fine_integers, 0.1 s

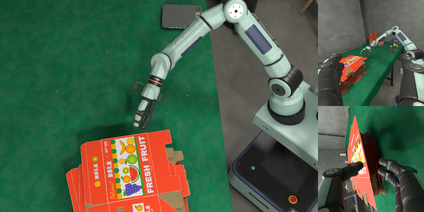R 639 -563 153, 82 27 -51, -48 -15 -86, 41, tips 0 -33 176, 15 31 178, -15 31 178. L 546 118 422, -11 -99 -8, -99 12 -8, 152, tips 0 92 177, 15 -91 178, -15 -91 178. Camera 1142 10 1628, -37 -33 -87, -68 73 1
63863,-56287,15328,-17728,12919,-7363,4138,0,-3301,17627,1517,3086,17772,-1517,3086,17772,54625,11795,42150,11399,-13759,11447,15230,0,9205,17655,1517,-9064,17799,-1517,-9064,17799

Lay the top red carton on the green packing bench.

67056,-55322,14872,-17280,12537,-7748,4037,0,-3202,17627,1517,2986,17772,-1517,2986,17772,54630,11802,42158,11396,-13757,11445,15230,0,9206,17655,1517,-9065,17799,-1517,-9065,17799
